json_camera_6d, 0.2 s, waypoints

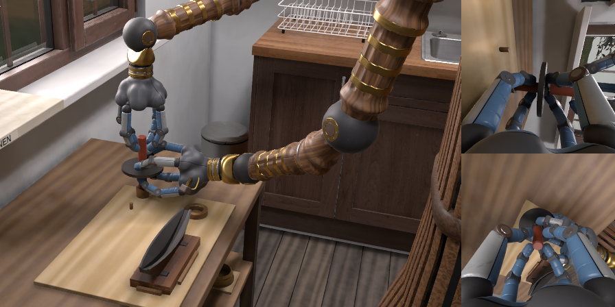R -228 -30 1562, -4 90 43, 86 26 -45, 33, tips 0 -26 179, 27 0 179, 0 26 179, -26 0 178. L -228 46 1600, -97 2 23, -22 -35 -91, 34, tips 0 32 176, 22 3 177, -2 -21 176, -31 1 176. Base. Camera 821, 5 -90 -43
{"right": {"position": [-0.228, -0.030, 1.562], "rotation": [0.514, -0.352, 0.782, 0.857, 0.257, -0.447], "gripper": 0.033, "thumb": [0.000, -0.026, 0.179], "index": [0.027, 0.000, 0.179], "middle": [0.000, 0.026, 0.179], "ring": [-0.026, 0.000, 0.178]}, "left": {"position": [-0.228, 0.046, 1.600], "rotation": [-0.057, 0.937, -0.343, -0.219, -0.347, -0.912], "gripper": 0.034, "thumb": [0.000, 0.032, 0.176], "index": [0.022, 0.003, 0.177], "middle": [-0.002, -0.021, 0.176], "ring": [-0.031, 0.001, 0.176]}, "base": [0.000, 0.000, 0.000]}

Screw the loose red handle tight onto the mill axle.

{"right": {"position": [-0.228, -0.030, 1.563], "rotation": [0.120, -0.419, 0.900, 0.992, 0.093, -0.089], "gripper": 0.031, "thumb": [0.000, -0.025, 0.179], "index": [0.025, 0.000, 0.178], "middle": [0.000, 0.024, 0.179], "ring": [-0.025, 0.000, 0.178]}, "left": {"position": [-0.228, 0.050, 1.601], "rotation": [-0.054, 0.936, -0.347, -0.223, -0.350, -0.910], "gripper": 0.019, "thumb": [0.001, 0.027, 0.174], "index": [0.001, -0.009, 0.164], "middle": [0.010, -0.003, 0.166], "ring": [-0.021, -0.007, 0.171]}, "base": [0.000, 0.000, 0.000]}
